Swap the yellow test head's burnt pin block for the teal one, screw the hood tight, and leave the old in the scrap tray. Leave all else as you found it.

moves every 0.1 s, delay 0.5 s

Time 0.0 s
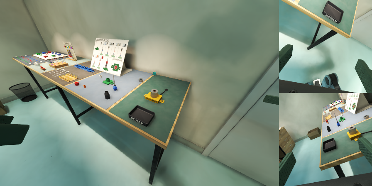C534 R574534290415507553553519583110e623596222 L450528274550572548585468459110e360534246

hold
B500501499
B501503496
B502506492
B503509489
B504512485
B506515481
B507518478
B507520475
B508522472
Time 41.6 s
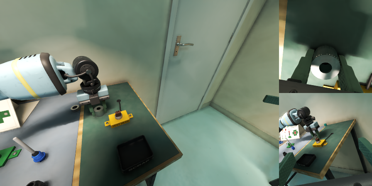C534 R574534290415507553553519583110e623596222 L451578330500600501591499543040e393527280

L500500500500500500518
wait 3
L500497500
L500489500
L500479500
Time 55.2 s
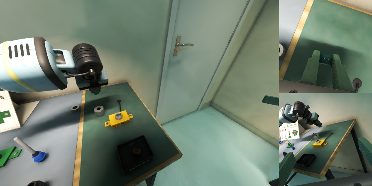C534 R574534291415507553553519583110e623596222 L447560347472581552588500547021e396519280

L533505471
L525512478499502500500
L514514487
L505513495500501499500
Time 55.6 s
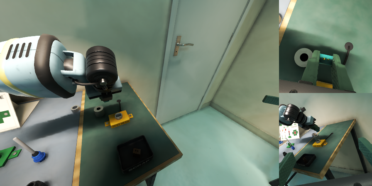C534 R574534290415507553553519583110e623596222 L466559330475581553590500543021e404515282

L500509500
hold
hold
hold
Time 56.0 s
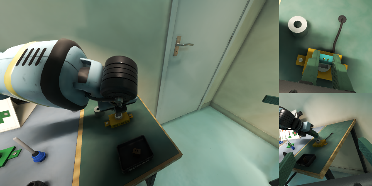C534 R574534290415507553553519583110e623596222 L475563322476581553591501541021e411516285

L500502500
L500504500
L500505500
L500505500
L500506500
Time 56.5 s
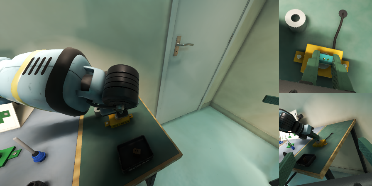C534 R574534290415507553553519583110e623596222 L475565322477581553591500540021e411517285

L500507500
hold
hold
hold
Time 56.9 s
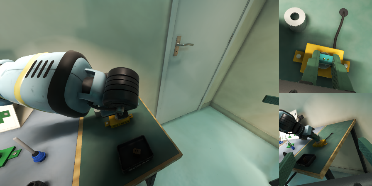C534 R574534290415507553553519583110e623596222 L475567322477581553591500540021e411518285

hold
L500504500
L500508500
L500510500
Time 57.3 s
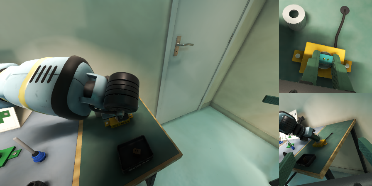C534 R574534290415507553553519583110e623596222 L475569322477581553591500540021e411519286

L500511500
hold
hold
L501505500
L501500500e501496499
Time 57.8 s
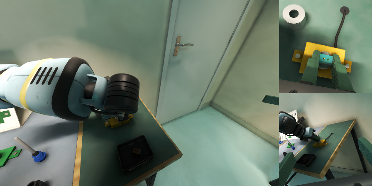C533 R574534291415507553553519583110e623596222 L475570322476580554591499541021e411520286

L501499500
hold
hold
L501499500500500500515
hold
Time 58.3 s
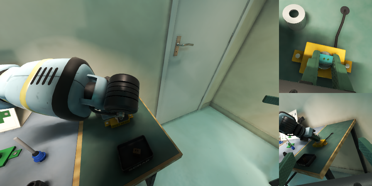C534 R574534291415507553553519583110e623596222 L475570322477581554591500540021e411519286

hold
hold
L500498500
L500489500
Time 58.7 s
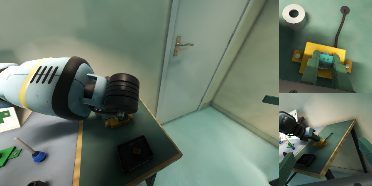C534 R574534291415507553553519583110e623596222 L475570322477581554591500540031e411519286

L498480501499500499505
L489477504493498496500
L478481508486497493508
L468491512480496489500
L462500513476495486509
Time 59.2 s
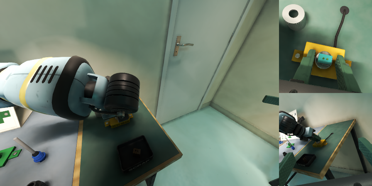C534 R574534291415507553553519583110e623596222 L475569322477581554591500540036e411518285

L461505513475495487500
L464507512476495488500
L476511508483496492500
L488514504491498496500
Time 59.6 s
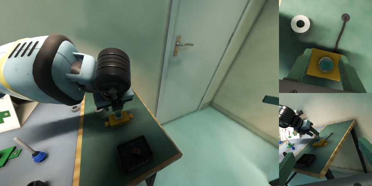C534 R574534291415507553553519583110e623596222 L467560325484592536590499544049e402518282

L496510501
hold
hold
L500510500
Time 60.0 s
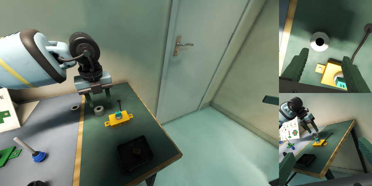C534 R574534291415507553553519583110e623596222 L452563330499600503586499550058e395525280

L500520500
L499525500
L499523500
L500519500
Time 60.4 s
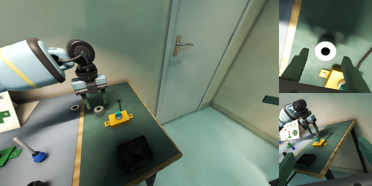C534 R574534291415507553553519583110e623596222 L451565330500600500586500551058e394527281

L500513500e499503500
L500507500
hold
hold
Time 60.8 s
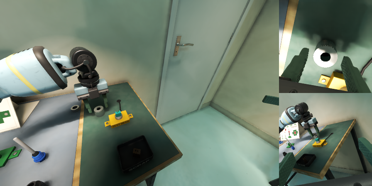C534 R574534291415507553553519583110e623596222 L451573330500600500586500551058e393531281

hold
L500500500500500500460
L500500500500500500460
L500500500500500500460
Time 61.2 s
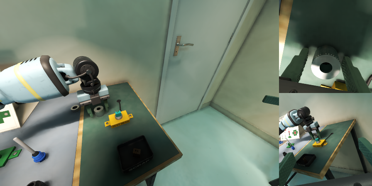C534 R574534291415507553553519583110e623596222 L451578331500600501586500551058e393532281

L500500500500500500460
hold
hold
L500494500500499500500
L500484500500498500500
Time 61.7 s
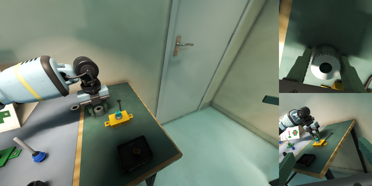C534 R574534291415507553553519583110e623596222 L451578331500600501586500551041e393532281

L501471500500497500500
L501461500500496500500
L509461497500495500500
L525470491500495500500
L538483486500495500500
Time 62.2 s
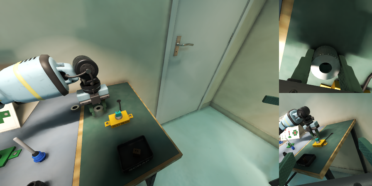C534 R574534291415507553553519583110e623596222 L451573330500600501585500553040e393531280

L545494483500496500500
L542504484500496500500e523495508
L534514487500495500500e518499507
L521519491500496500500
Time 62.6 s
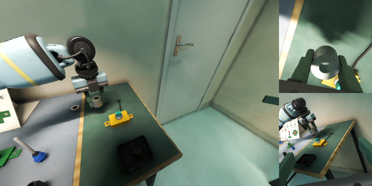C534 R574534291415507553553519583110e623596222 L456560329500600501582500558040e397523281

L509522496500497500500
L502521499500497500500
L499515500500498499500
L499511500
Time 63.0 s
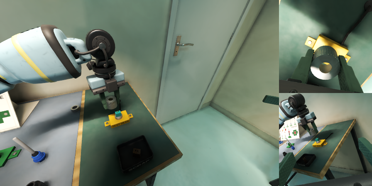C534 R574534290415507553553519583110e623596222 L473561321499600500577500563040e407521285

L500509500
L500507500
hold
L500502500
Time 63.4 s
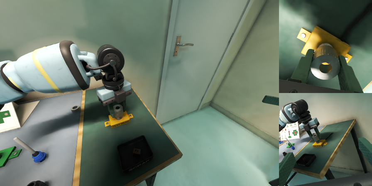C534 R574534291415507553553519583110e623596222 L476569320500600500575500566040e407525286

hold
hold
hold
L500502500500505501500
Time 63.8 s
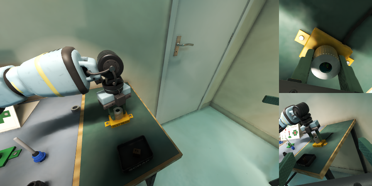C534 R574534291415507553553519583110e623596222 L475572321500600501575499566040e407527286

L500502500500524501500
L500502500499543500500
L500502500499551500500
L500502500499552500500
L501501500499553500500
L501501500499554501500
L501501500499553501500e502502501
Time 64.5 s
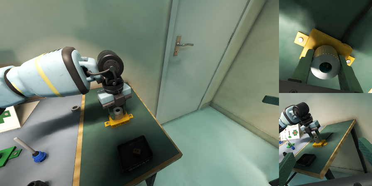C534 R574534291415507553553519583110e623596222 L475572321500600501592499538040e407528286

L501501499499554501500
L501501499499554501500
L501501499499553501500
L501501499499553501500
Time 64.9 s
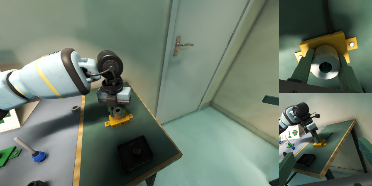C534 R574534291415507553553519583110e623596222 L475572321501600501593500463040e407530287

L501501499499553501500
L502501499498554500500
L502501499498554500500e503500501
L501501499498553501500
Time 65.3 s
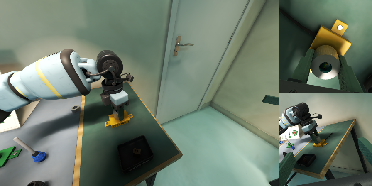C534 R574534291415507553553519583110e623596222 L475572321501600501539501408040e407532287

L501501498498554501500
L501501498498554501500
L501501498498554501500e501497500
L501501498498553501500e502492500
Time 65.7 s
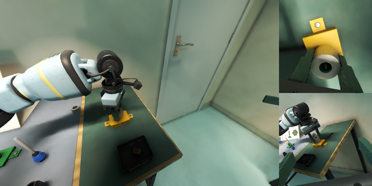C534 R574534291415507553553519583110e623596222 L475572321501600501462501408040e407533287

L501501498498553501500
L501501498498553501500
L501501498499553501500e503500501
L501501498499554501500
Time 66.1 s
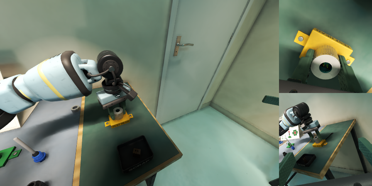C534 R574534291415507553553519583110e623596222 L475572321501600501407501463040e407533287

L501501498499550501500
L501501498499531501500
L500501498499512501500
hold
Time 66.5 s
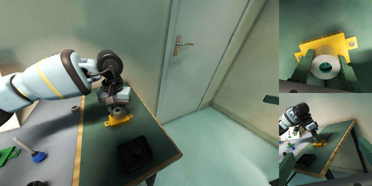C534 R574534290415507553553519583110e623596222 L475572321501600500408501539040e407532287

hold
L500500500500500500500
hold
hold
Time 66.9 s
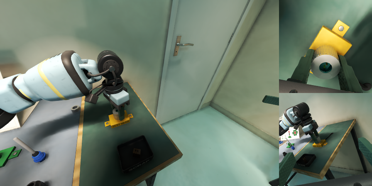C534 R574534291415507553553519583110e623596222 L475572321501600500435500576040e407533287

hold
L500500499500499501512
L500501498499495501500
L500501498499477501500
L500500500500457501500
L500499501501448501500
L500500500501447500500
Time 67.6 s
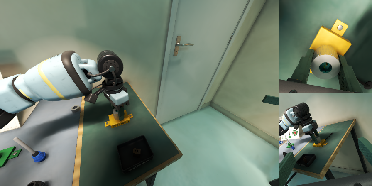C534 R574534291415507553553519583110e623596222 L475572321501600500435500576041e407533287

L500500500501447500500e499495499
L500499500501447500500
L500499500501446500500
L500500500500446500500
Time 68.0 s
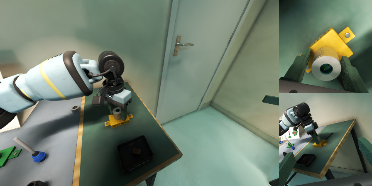C534 R574534291415507553553519583110e623596222 L475572321500600499405500532052e408533287

L500500501500446500500e499495499
L500500500501447500500
L500500500501446501500
L500500500501447500500
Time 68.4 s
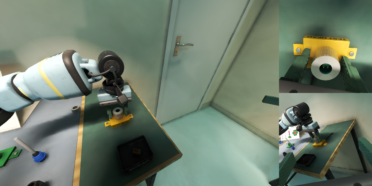C534 R574534291415507553553519583110e623596222 L475572320500600500411500454052e407531287

L500500500501447500500e500494499
L500500500500446500500
L500500500500447500500
L500500500501447500500
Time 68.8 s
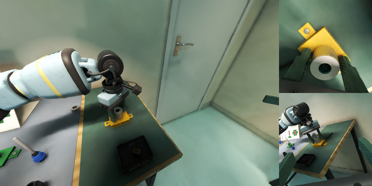C534 R574534290415507553553519583110e623596222 L475572320500600500472500404052e407529287

L500499501501447500500e499492498
L500500500501447500500
L500500500500446501500
L500500500500446500500
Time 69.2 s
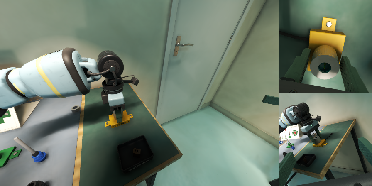C534 R574534291415507553553519583110e623596222 L475572321500600500550500413052e407528286

L500500500501446500500e499493498
L499500500501446500500
L500500500500447500500
L500500500500447500500e502491498
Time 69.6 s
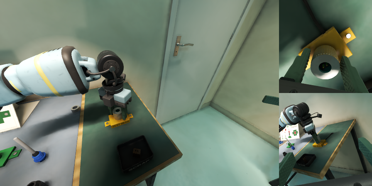C534 R574534291415507553553519583110e623596222 L476572321500600500597500475052e407525286

L500499500501446501500
L500499500501450501500
L500500500500470500500
L500500500500489500500
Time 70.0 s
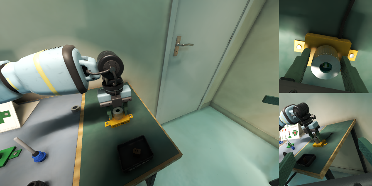C534 R574534291415507553553519583110e623596222 L475572321500600500585500553052e407523285

hold
L500500500
L500500500500501500460
L499500500500501500460
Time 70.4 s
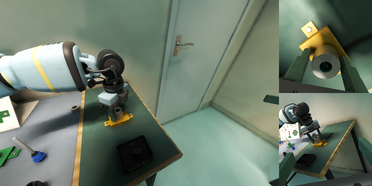C534 R574533290415507553553519583110e623596222 L476571320499600500533500595052e407519284

L500500500500505500460
L500501500499524500490
L500501500499544500490
L500501500499552500490
